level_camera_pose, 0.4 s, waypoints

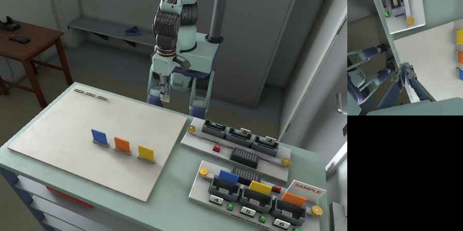R -5 617 749, -1 100 0, -39 0 -92, 3. Base. Camera 1616, 3 70 72, 100 -5 0
R499654437499600500461500408003 B500500500

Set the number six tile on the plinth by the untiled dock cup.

R533654425500600500460500408000
